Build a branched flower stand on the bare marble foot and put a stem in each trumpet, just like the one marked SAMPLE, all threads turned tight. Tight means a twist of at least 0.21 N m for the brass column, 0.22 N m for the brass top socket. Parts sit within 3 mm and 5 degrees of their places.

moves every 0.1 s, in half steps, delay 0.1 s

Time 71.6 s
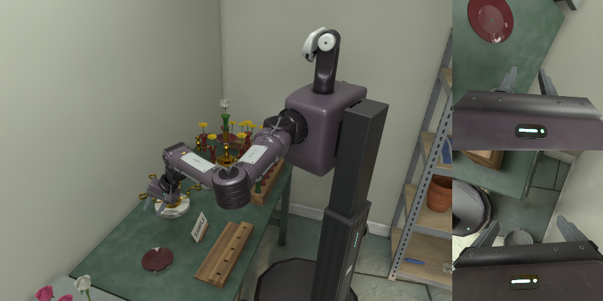C531 R614727672463593500499499600110e611694590 L422701482447585500415447500042e497628418

R490480530514480489500
R484474538521472485500
R479466546523466481500
R474458554527460479500
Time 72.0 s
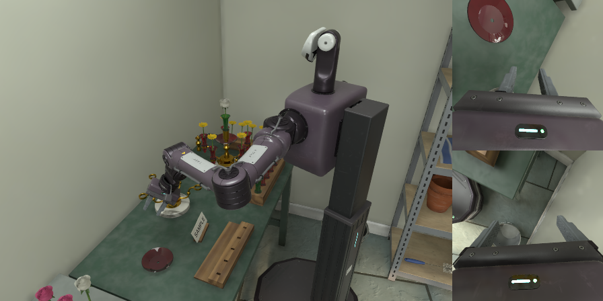C531 R611723678471596505482489598110e611693593 L422700482447585500415447500042e497628418

R467450560531454474500
R459440563536450471500
R450430568539444469500
R437422569541440463500
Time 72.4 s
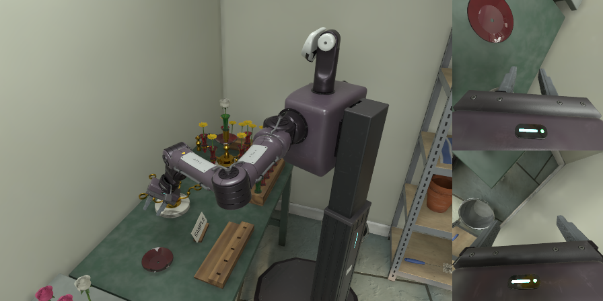C531 R602710694488596523442474577110e611689599 L422701482447585500415447500042e497628418

R426416567543436459500
R414410563546430457500
R397406554549426453500
R383404542549424451500
